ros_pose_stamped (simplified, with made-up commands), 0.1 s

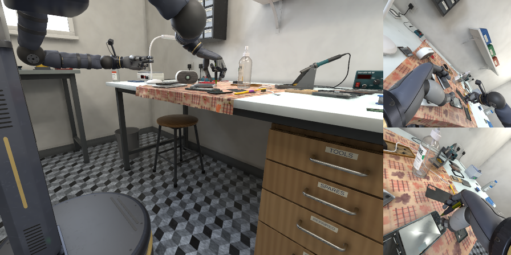R 598 -129 817, 14 -11 -98, 68 -72 18, 23, tips 15 27 124, 24 65 126, 6 66 126, -10 40 66, -22 40 59. L 470 230 905, 29 -96 0, -96 -29 0, 35, tips 15 -22 124, 24 -72 125, 6 -72 125, -10 -40 66, -22 -39 59. Base. Camera -69 -724 856, 63 72 -29, 75 -66 0
right_pose: {position: {x: 0.5983, y: -0.1295, z: 0.8169}, orientation: {x: 0.925, y: 0.369, z: 0.045, w: 0.077}}
right_gripper: {position: 0.0231}
right_thumb: {thumb_x: 0.0148, thumb_y: 0.0275, thumb_z: 0.1243}
right_index: {index_x: 0.0240, index_y: 0.0653, index_z: 0.1258}
right_middle: {middle_x: 0.0063, middle_y: 0.0658, middle_z: 0.1255}
right_ring: {ring_x: -0.0098, ring_y: 0.0398, ring_z: 0.0663}
right_little: {little_x: -0.0216, little_y: 0.0396, little_z: 0.0590}
left_pose: {position: {x: 0.4698, y: 0.2304, z: 0.9052}, orientation: {x: 0.567, y: -0.422, z: 0.569, w: 0.421}}
left_gripper: {position: 0.0349}
left_thumb: {thumb_x: 0.0154, thumb_y: -0.0221, thumb_z: 0.1241}
left_index: {index_x: 0.0236, index_y: -0.0720, index_z: 0.1252}
left_middle: {middle_x: 0.0060, middle_y: -0.0719, middle_z: 0.1253}
left_ring: {ring_x: -0.0098, ring_y: -0.0399, ring_z: 0.0657}
left_little: {little_x: -0.0216, little_y: -0.0385, little_z: 0.0593}
base: {forward: 0.0000, left: 0.0000, turn_left: 0.000}

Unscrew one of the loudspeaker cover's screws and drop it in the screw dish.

right_pose: {position: {x: 0.5975, y: -0.1305, z: 0.8079}, orientation: {x: 0.926, y: 0.369, z: 0.040, w: 0.075}}
right_gripper: {position: 0.0164}
right_thumb: {thumb_x: 0.0148, thumb_y: 0.0325, thumb_z: 0.1243}
right_index: {index_x: 0.0240, index_y: 0.0583, index_z: 0.1258}
right_middle: {middle_x: 0.0063, middle_y: 0.0608, middle_z: 0.1255}
right_ring: {ring_x: -0.0098, ring_y: 0.0397, ring_z: 0.0663}
right_little: {little_x: -0.0214, little_y: 0.0396, little_z: 0.0584}
left_pose: {position: {x: 0.4712, y: 0.2301, z: 0.9044}, orientation: {x: 0.567, y: -0.422, z: 0.568, w: 0.421}}
left_gripper: {position: 0.0346}
left_thumb: {thumb_x: 0.0156, thumb_y: -0.0221, thumb_z: 0.1244}
left_index: {index_x: 0.0236, index_y: -0.0715, index_z: 0.1252}
left_middle: {middle_x: 0.0060, middle_y: -0.0720, middle_z: 0.1253}
left_little: {little_x: -0.0214, little_y: -0.0390, little_z: 0.0587}
base: {forward: 0.0001, left: 0.0000, turn_left: 0.000}
